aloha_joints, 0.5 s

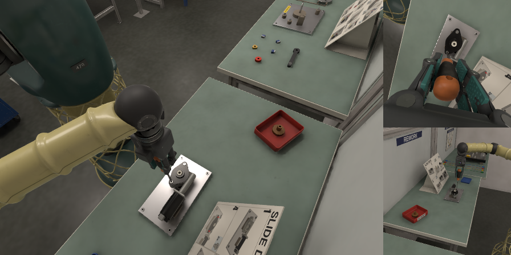R joints 91 34 96 107 93 97 -36, 696 -37 212, 1 0 -100, 94 33 1, 30. Torso joints 704. Camera 960 -134 746, -44 36 -83, 71 70 -8
[1.595, 0.593, 1.684, 1.866, 1.618, 1.688, -0.630, 0.27, 0.704]

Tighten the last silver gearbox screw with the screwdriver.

[1.603, 0.594, 1.669, 1.864, 1.626, 1.672, 0.375, 0.19, 0.704]
